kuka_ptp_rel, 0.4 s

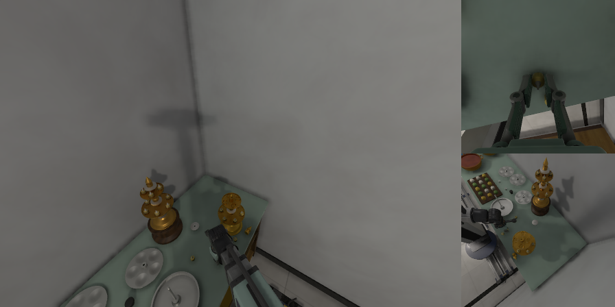R joints -61 75 35 35 0 -75 167, 301 448 27, 0 0 -100, 96 -28 0, 19. Torso joints 699. Base. Camera 31 216 909, 71 43 -56, 52 -85 0

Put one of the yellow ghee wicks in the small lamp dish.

PTP_REL {A1 0.52, A2 6.76, A3 1.2, A4 1.2, A5 0.00, A6 -6.76, A7 -0.50}
GRIP(15.5)
